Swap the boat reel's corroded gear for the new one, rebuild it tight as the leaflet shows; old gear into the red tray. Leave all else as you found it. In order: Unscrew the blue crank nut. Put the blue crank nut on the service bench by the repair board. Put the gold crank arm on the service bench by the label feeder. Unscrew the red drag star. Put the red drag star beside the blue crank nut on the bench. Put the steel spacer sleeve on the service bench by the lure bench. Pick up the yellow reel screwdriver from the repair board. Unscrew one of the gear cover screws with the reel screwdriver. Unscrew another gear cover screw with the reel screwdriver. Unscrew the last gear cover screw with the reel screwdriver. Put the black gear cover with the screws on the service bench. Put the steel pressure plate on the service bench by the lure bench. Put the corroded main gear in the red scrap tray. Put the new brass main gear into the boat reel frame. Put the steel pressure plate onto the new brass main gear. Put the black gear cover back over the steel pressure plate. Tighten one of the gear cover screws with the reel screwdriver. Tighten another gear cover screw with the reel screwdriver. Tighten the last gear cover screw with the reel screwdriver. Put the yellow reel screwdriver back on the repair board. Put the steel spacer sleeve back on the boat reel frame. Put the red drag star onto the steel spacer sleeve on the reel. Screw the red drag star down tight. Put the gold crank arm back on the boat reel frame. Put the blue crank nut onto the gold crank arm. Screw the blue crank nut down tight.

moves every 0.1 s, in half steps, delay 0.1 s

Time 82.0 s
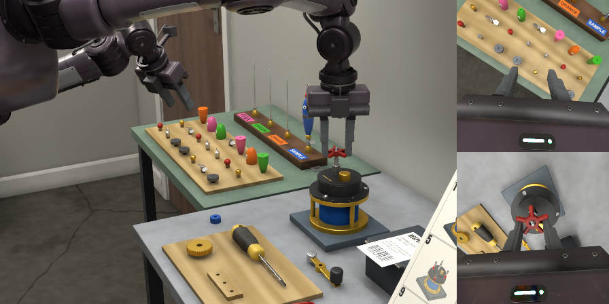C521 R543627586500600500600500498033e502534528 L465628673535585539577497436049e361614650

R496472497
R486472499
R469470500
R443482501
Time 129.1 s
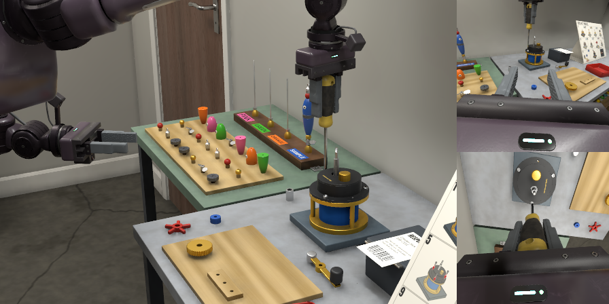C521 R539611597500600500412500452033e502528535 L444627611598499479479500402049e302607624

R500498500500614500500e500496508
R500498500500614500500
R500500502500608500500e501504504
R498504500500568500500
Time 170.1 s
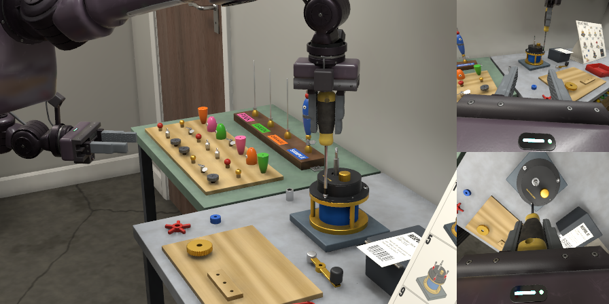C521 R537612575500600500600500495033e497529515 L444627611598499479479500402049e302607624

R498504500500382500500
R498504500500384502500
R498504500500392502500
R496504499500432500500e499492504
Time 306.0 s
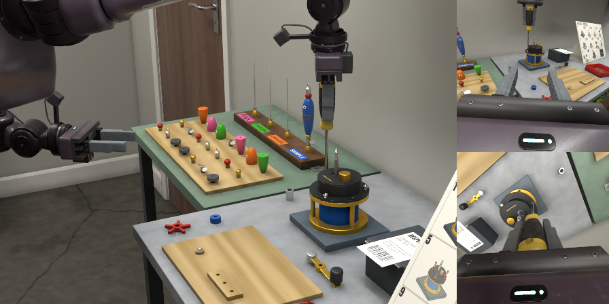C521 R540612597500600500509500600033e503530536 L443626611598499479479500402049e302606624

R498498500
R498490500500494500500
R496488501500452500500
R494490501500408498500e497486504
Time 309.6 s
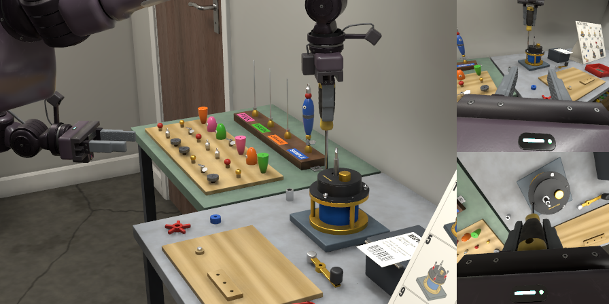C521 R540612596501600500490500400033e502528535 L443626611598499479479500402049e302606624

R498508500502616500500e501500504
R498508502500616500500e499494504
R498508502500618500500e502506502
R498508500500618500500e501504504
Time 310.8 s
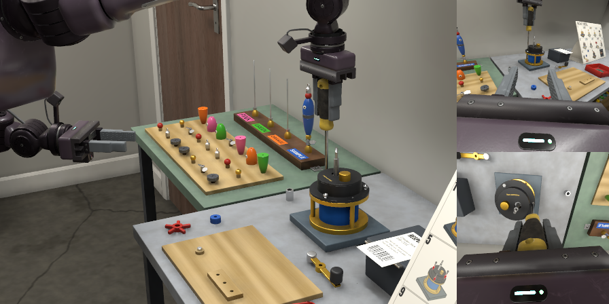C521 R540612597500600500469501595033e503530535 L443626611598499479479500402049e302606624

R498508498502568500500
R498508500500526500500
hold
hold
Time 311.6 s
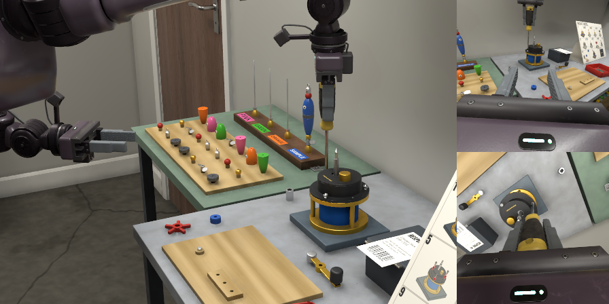C521 R540612597499600500508500600033e503530535 L443626611598500479479500402049e302606624

R494494499500390498500e497484506
R494496501500386500500
R496498499500386500500
R498498500500386500500
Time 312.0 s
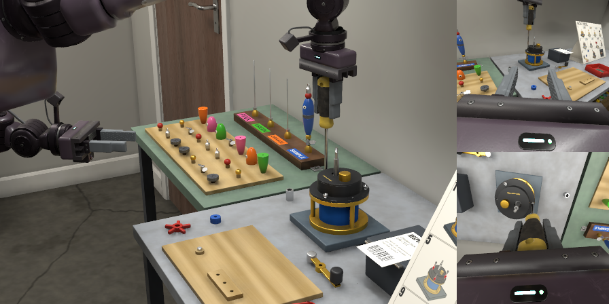C521 R540611597500600500428500569033e502526536 L443626611598499479479500402049e301606624

R496498499500386500500
R494498499500386498500
R494496499500386498500e497484506
R496496499500384500500
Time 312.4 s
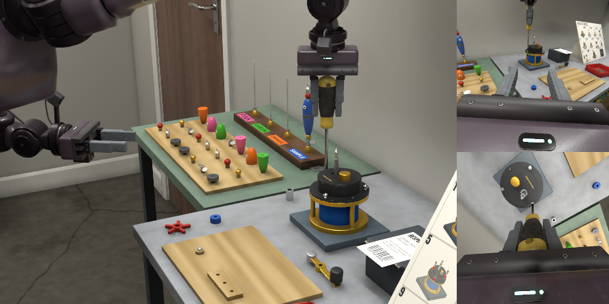C521 R540611597500600500400500501033e502525536 L443626611598499479479500402049e301606624

R496498499498384500500
R496500497500386500500
R498498498500386500500
R498496498500384498500e500500502
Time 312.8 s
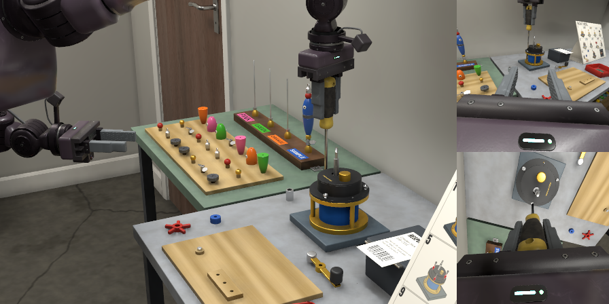C521 R540612596500600500444500417033e501522536 L443626611598499479479500402049e302606624

R496496499500384498500
R496498499500386500500
R498496500500386500500e501500504
R498496500500386500500
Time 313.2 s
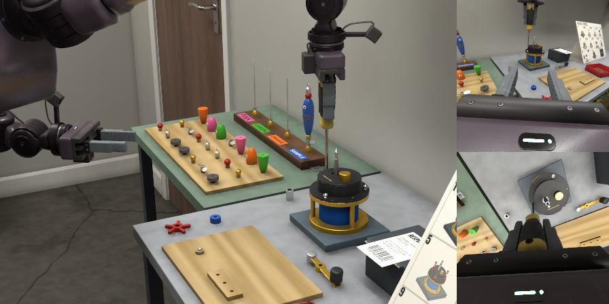C521 R540611596500600500528500404033e500521536 L443626611598499479479500402049e301606624

R498498498500386500500e502504502
R498498500500386500500
R498500500500386500500e503506505
R498500502500392500500
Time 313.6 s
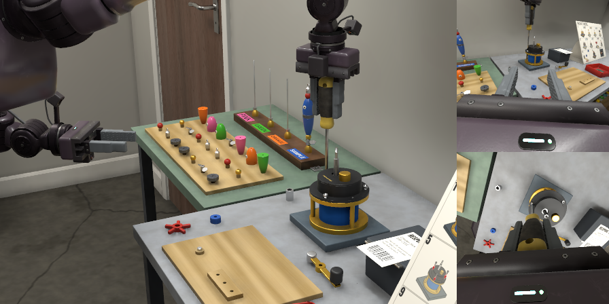C521 R540611596500600500591500459033e501522536 L443626611598499479479500402049e302606624

R498506500500434500500
R498506500500484500500
R496504499500544500500
R496506499500592500500
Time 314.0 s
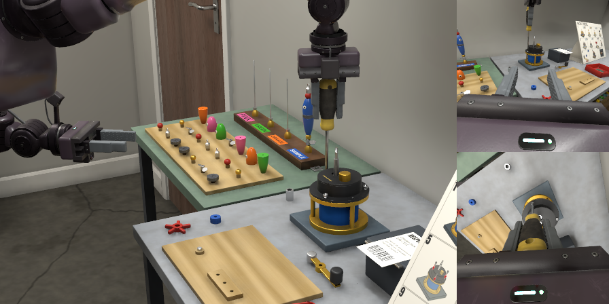C521 R540612596500600500600500492033e501523537 L443626611598499479479500402049e302606624

R496506499500612500500
R496508499500616500500
R496508499502618500500e503514496
R496508497502618500500e501506496
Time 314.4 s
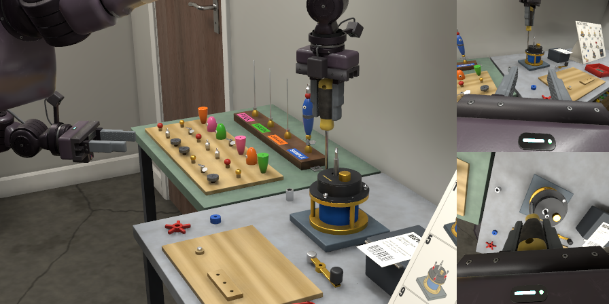C521 R540612596500600500562500421033e502526536 L443626611598499479479500402049e302606624

R496508499500616500500e502508500
R496508501500616500500e504514501
R496508499500616500500e504516499
R496508499502618500500e504516499
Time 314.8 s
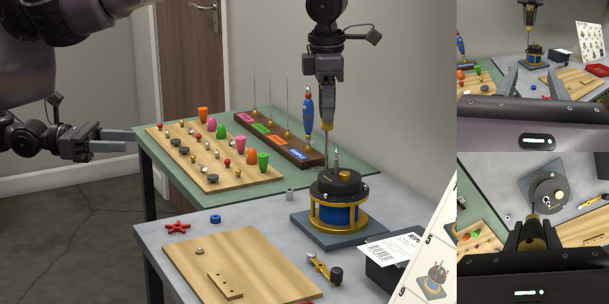C521 R540612596501600499480500402033e502528535 L443626611598499479479500402049e302606624

R498508500502618500500e503516496
R498508500502616500500e504514503
R498508500502618500500e502504502
R498508500502618500500e502504502
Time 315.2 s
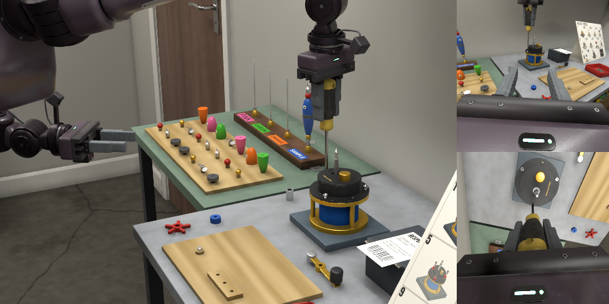C521 R540612597500600500412500453033e503529535 L443626611598499479479500402049e302606624

R498508500500616500500e502506502
R498508500500616500500e501500506
R498508500502618500500e501502504
R498508500502618500500e502508500
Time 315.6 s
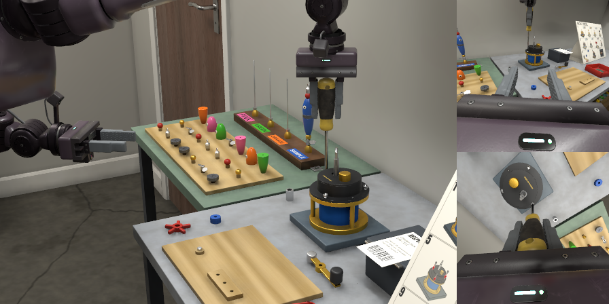C521 R540612597500600499407500537033e503529536 L443626611598499479479500402049e302606624

R498508498502618500500e500502498
R498508498502616500500e500502498
R498508498502616500500e502508500
R498508498502610500500
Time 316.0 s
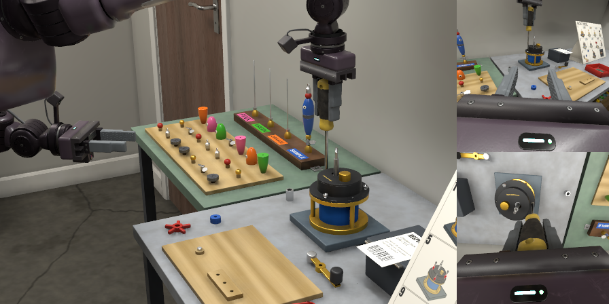C521 R540612597500600500469500595033e503529536 L443626611598499479479500402049e302606624

R498508498502568500500
R498508500502526500500
R498508500500506500500
hold
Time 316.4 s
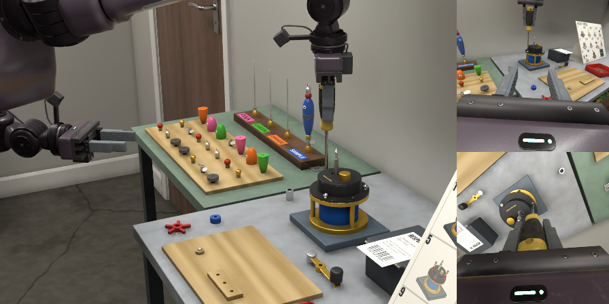C521 R540612596500600500509500600033e503530535 L443626611598499479479500402049e302606624

hold
R496500497
R496490497502492500500
R496488499502452500500
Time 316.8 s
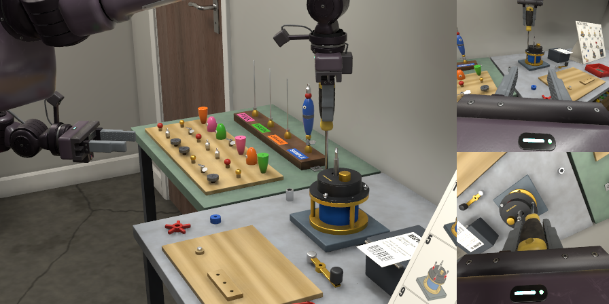C521 R540612597500600500509500600033e503530535 L443626611598499479479500402049e302606624

R496492501500410500500
R494496501500390500500e498486510
R496496501500386500500
R496496499500386498500
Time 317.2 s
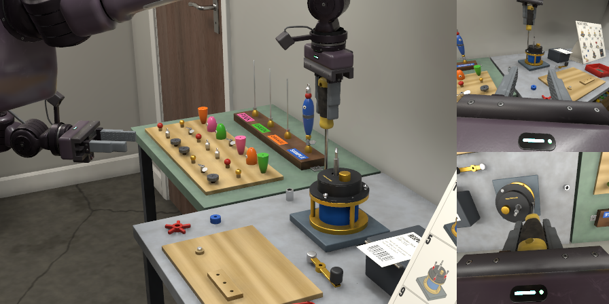C521 R540611597499600500454500589033e502529535 L443626611598499479479500402049e301606624

R496498499500386498500e497486504
R496498497498386500500
R496498499498386500500
R496498499500384500500e497486507
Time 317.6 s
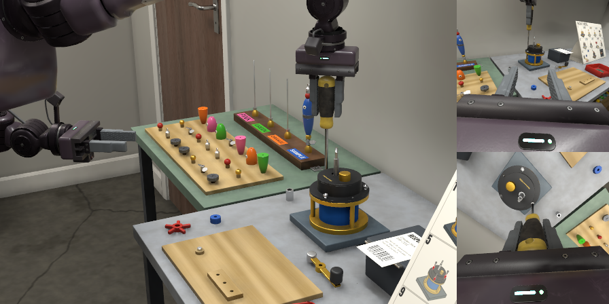C521 R540611596500600499401500512033e502525536 L443626611598499479479500402049e302606624

R496496499500384500500
R496496499500386500500
R496498499500386500500e495484505
R496498499500386500500
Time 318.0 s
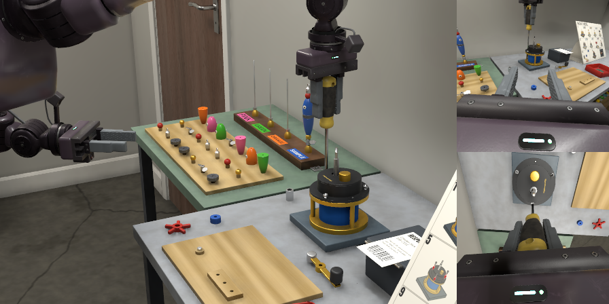C521 R540611596500600500427500431033e501522537 L443626611598499479479500402049e301606624

R496496497500384500500e500498502
R498498498500386500500
R498498498502386500500e502504500
R498496500502386500500
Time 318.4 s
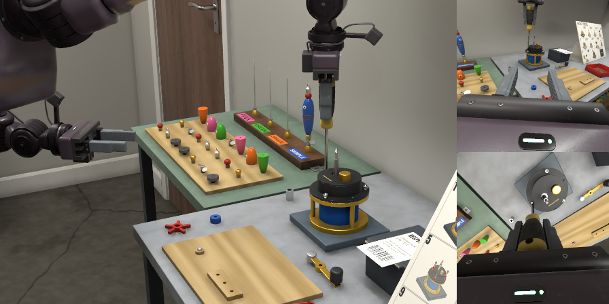C521 R540611596500600500506500400033e501522536 L443626611598499479479500402049e301606624

R498498498500386500500e502504502
R498498500500384498500
R498498500500384500500e502504502
R498498502500386500500
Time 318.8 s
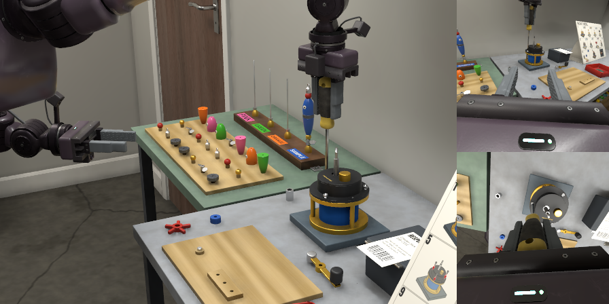C521 R540612596500600500574500432033e501522536 L443626611598499479479500402049e301606624

R498502500500394500500
R496506499500434500500e503508505
R496508499500476500500
R496508499
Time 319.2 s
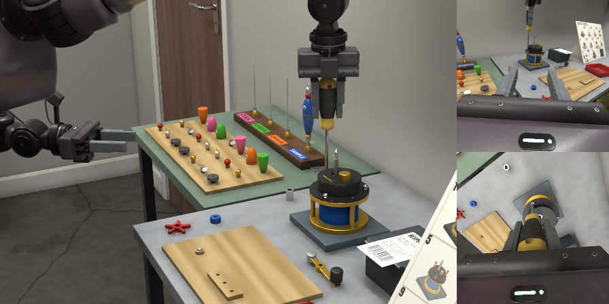C521 R540612596500600500600500497033e501522536 L443626611598499479479500402049e302606624

R498508500
hold
hold
hold
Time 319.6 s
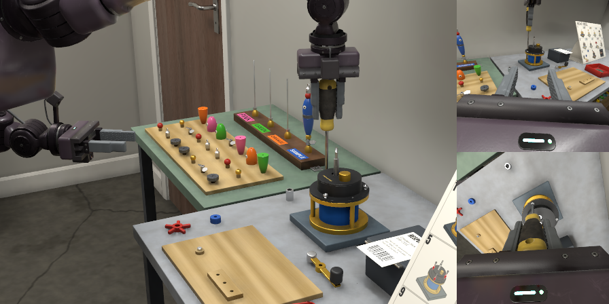C521 R540612596500600500600500499033e501523537 L443626611598499479479501402049e302606624

R496508497500548500500
R496508497500598500500
R496508497502616500500
R496508497502616500500
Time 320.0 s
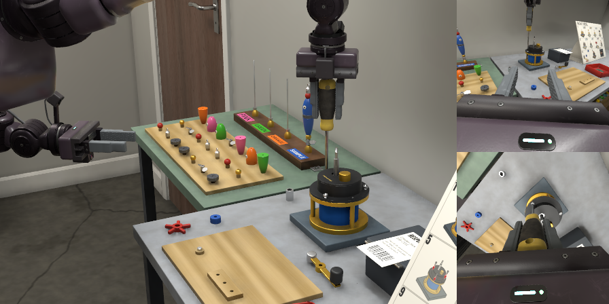C521 R540613596500600500589500455033e502526536 L443626611598499479479500402049e302606624

R496508499500618500500
R496508499500618500500e504512503
R496508499500618500500e502510498
R496508499500616500500e502512498
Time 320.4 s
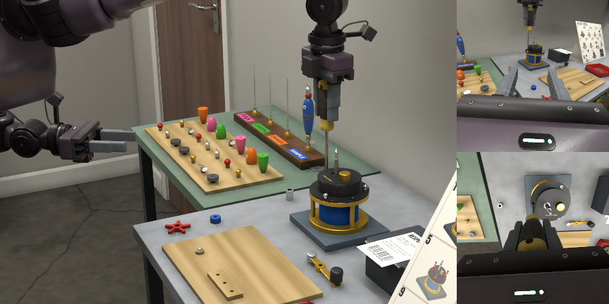C521 R540613596500600500523500403033e502528535 L443626611598499479479500402049e302606624

R496508499502616500500e504516501
R496508499502618500500e502504502
R498508500500618500500e501500506
R498508502500616500500e502508502
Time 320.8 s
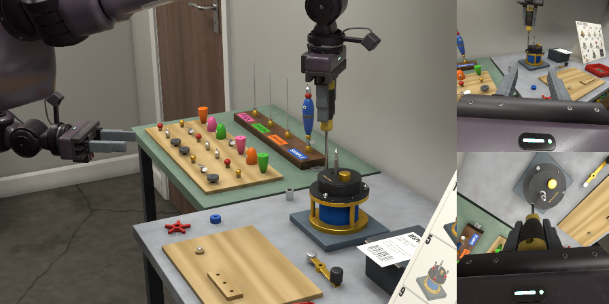C521 R540613596500600500449500414033e502529535 L443626611598499479479500402049e302606624

R498508500500618500500e502506502
R498508500502614500500e500498502
R498508500502588500500
R498508500502558500500
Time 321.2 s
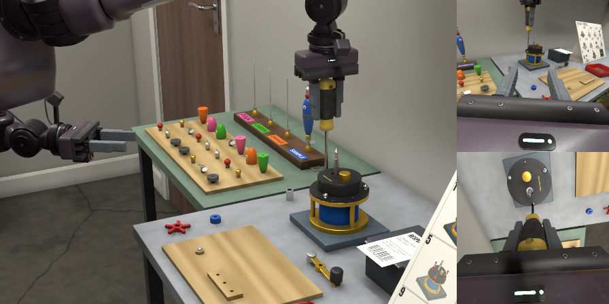C521 R540613597500600499401500488033e503529536 L443626611598499479479500402049e302606624

R498498500500488500500
hold
hold
hold
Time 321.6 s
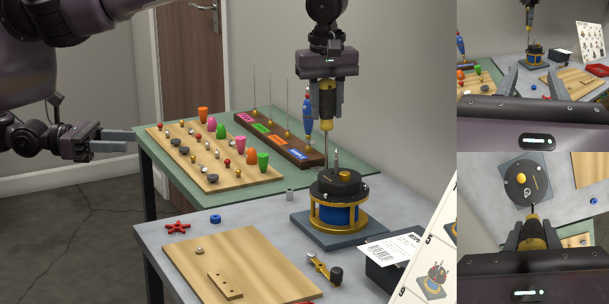C521 R540613597500600499401500488033e503529536 L443626611598500479479500402049e302606624

hold
R498502500500536500500
R498504500500564500500
R498504500500546500500
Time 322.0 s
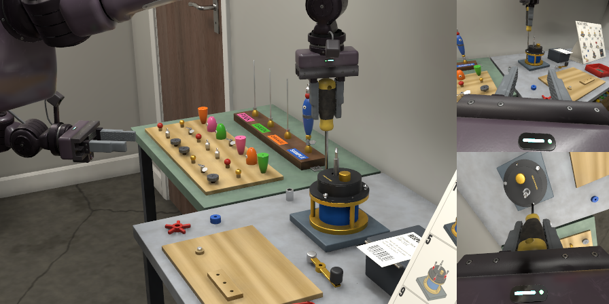C521 R540613597500600499400500499033e503530535 L443626611598499479479500402049e301606624

hold
hold
R498504498500496500500
R498502498500486500500e499494504
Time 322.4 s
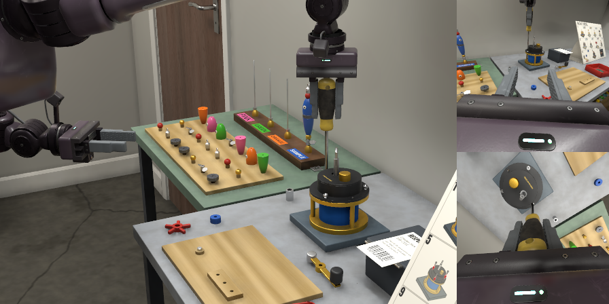C521 R540613597500600499401500516033e503530536 L443626611598499479479500402049e302606624

R498498498500488500500
R496492499e498488502
R496482499e495480503
R496476499500496498500e495480503
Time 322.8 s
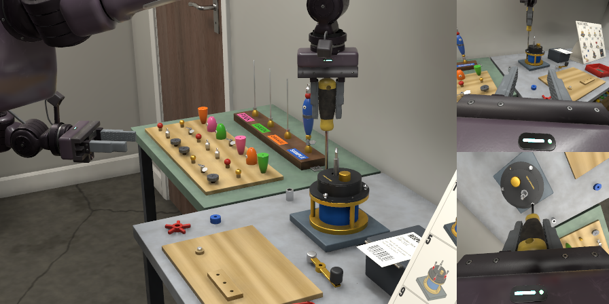C521 R540612597500600499401500510033e502529535 L443626611598500479479500402049e302606624

R492482498500484500500
R488492498500466500500
R482496497500440500500
R474496495500416500500
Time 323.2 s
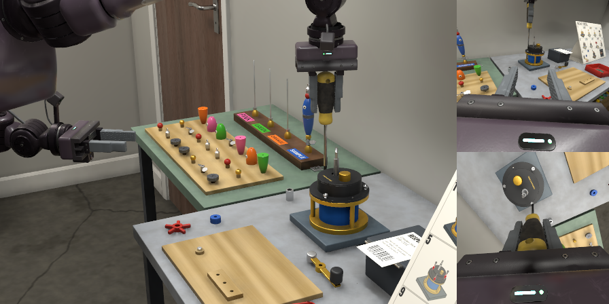C521 R539609596500600500400500497033e502526535 L443626611598499479479500402049e301606624

R473494491500402500500
R474496485500396500500e494490480
R477496479500394500500e492488478
R480498476500394500500e493494474
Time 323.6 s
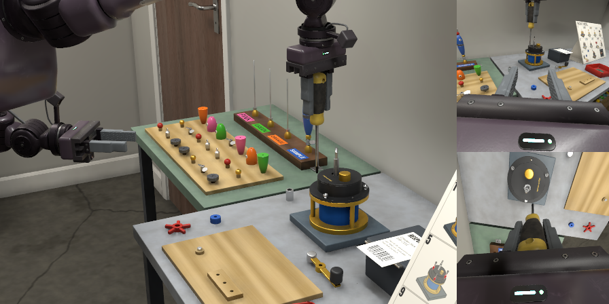C521 R534609594500600500434500425033e500524529 L443626611598499479479500402049e301606624

R483498474500394500500e495506473
R486498475500394500500e495508473
R489498473500394500500e493504474
R491498472500394500500e492502476
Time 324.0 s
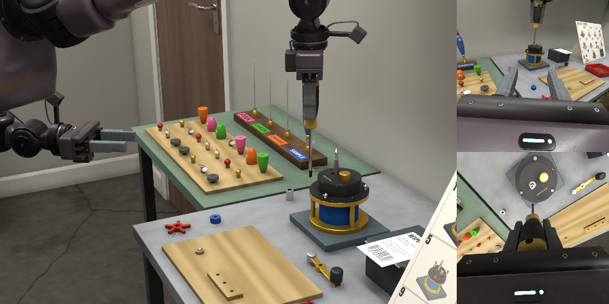C521 R531609589500600501498501400033e499525524 L443626611598499479479500402049e302606624

R495496471500394500500e492502476
R497496471500394500500e494502480
R501498472500394500500e494502480
R505498473500392500500e495502485
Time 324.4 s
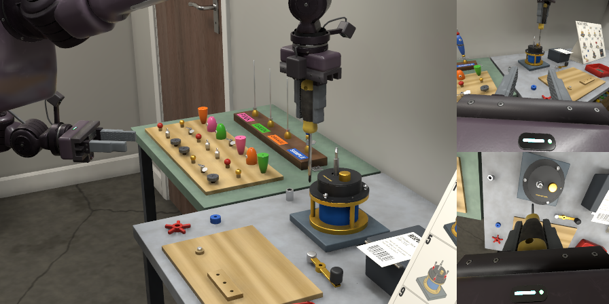C521 R531609582500600501578501437033e497526517 L443626611598499479479500402049e301606624

R511498474500392500500e494500487
R515498476500396500500e497498495
R518500481498402500500e499494504
R521502486498410498500e500490508
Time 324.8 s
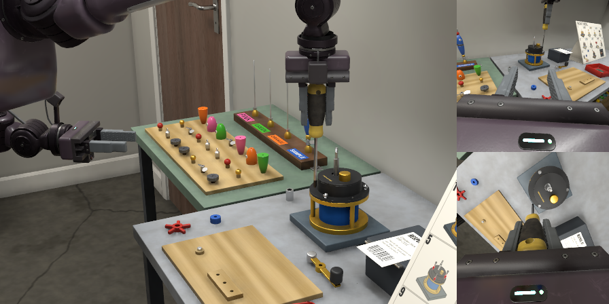C521 R534609576499600500599501511033e496526515 L443626611598499479479500402049e301606624

R516502493500436500500e502494509
R509500496500464500500e503502505
R501498496498484500500e503504505
hold
